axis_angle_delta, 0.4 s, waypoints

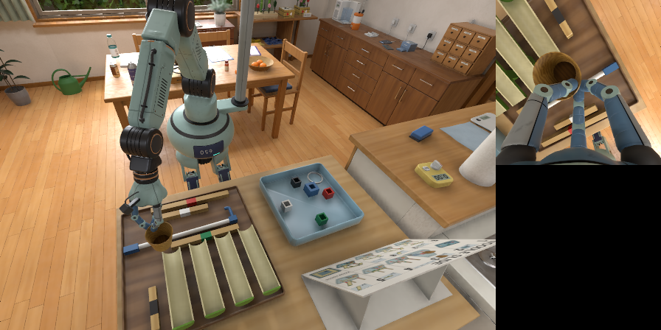R 500 -275 156, 30 -15 -94, -87 -45 -20, 0, tips 0 -9 146, 5 4 146, -6 4 146. Base. Camera 938 -187 773, -65 29 -70, 37 93 5

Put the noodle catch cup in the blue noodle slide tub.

position: -0.9 9.8 1.2; rotation: 0.09 0.13 0.99 10.6; gripper: 0.2; thumb: 0.0 1.3 -0.7; index: -1.5 -1.0 -1.1; middle: 1.5 -1.0 -1.1
base: 0.0 0.0 0.0
